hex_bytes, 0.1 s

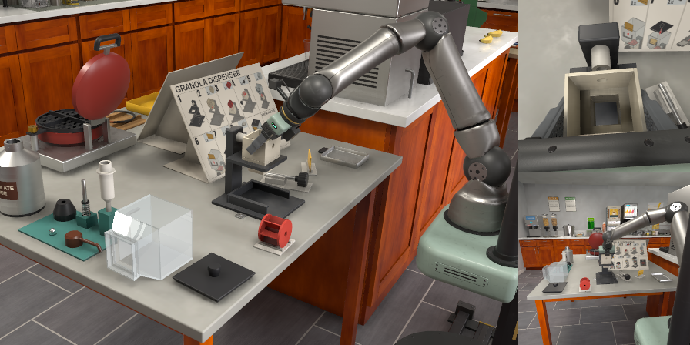R 26 534 1390, -55 76 34, 53 0 85, 79. Base. Camera 709, 2 41 91, 100 -4 0

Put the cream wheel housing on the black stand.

8008008008008008001AA800800800
